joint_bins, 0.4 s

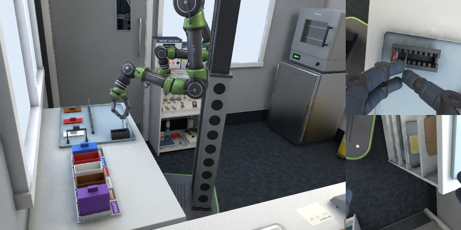R joints -12 -40 135 0 -112 -9, 224 -175 128, 35 18 -92, 87 31 39, 126, tips 0 -75 146, 12 74 147, -12 74 147. L joints -14 -17 118 -29 -79 -147, 371 220 117, -17 16 -97, 91 40 -9, 0, tips 0 6 144, 12 -7 146, -12 -7 146. Torso joints 758. Base. Camera 136 1503 746, -2 -90 -43, -100 -1 7

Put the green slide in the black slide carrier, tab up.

128 128 128 128 128 128 255 128 128 128 128 128 128 128 128 128 165 113 139 171 158 107 0 128 128 128 128 128 128 128 128 128 128 128 128 128
